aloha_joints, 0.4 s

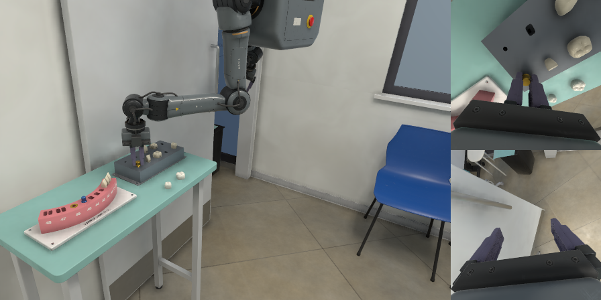R joints 85 35 -126 132 -84 -58 77, 360 -243 213, 51 -19 -84, -77 -54 -35, 94. L joints -4 -10 62 105 -12 -94 96, 210 525 74, 0 0 -100, -56 -83 0, 17. Torso joints 646. Base. Camera -683 1121 618, 57 -70 -42, -76 -65 6
[-0.078, -0.178, 1.082, 1.828, -0.211, -1.639, 1.672, 0.18, 1.483, 0.618, -2.205, 2.309, -1.459, -1.011, 1.338, 1.00, 0.646, 0.000, 0.000, 0.000]

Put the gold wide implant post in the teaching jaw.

[-0.045, -0.101, 1.114, 1.895, -0.051, -1.787, 1.867, 0.00, 1.483, 0.617, -2.204, 2.309, -1.460, -1.011, 1.340, 1.00, 0.646, 0.000, 0.000, 0.000]
